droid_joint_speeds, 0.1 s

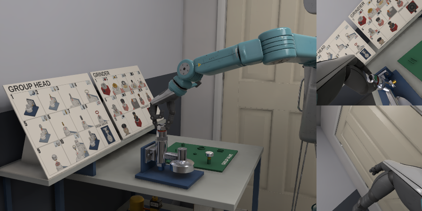R joints -45 14 57 144 60 -8 66, 311 -463 362, 94 33 -1, 32 -89 33, 96, tips 15 -12 123, 21 106 124, 4 106 125. L joints 4 96 -17 90 82 -37 23, 452 596 184, -1 0 -100, -96 -28 1, 13, tips 14 -27 124, 15 -67 126, 7 -44 69. Torso joints 340. Base. Camera -304 1555 485, 62 -76 -19, -78 -63 1

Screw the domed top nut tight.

[0.02, -0.01, 0.00, 0.01, -0.01, -0.02, 0.00, 0.00, 0.000, 0.000, 0.000, 0.000, 0.000, 0.000, 0.000, 0.000, 0.000, 0.43, -0.81, 0.55, -0.75, 0.75, -1.14, -2.59, 1.00, 0.000, 0.000, 0.000, 0.000, 0.000, 0.000, 0.001, -0.001, -0.027, 0.000, 0.000, 0.000, 0.00]
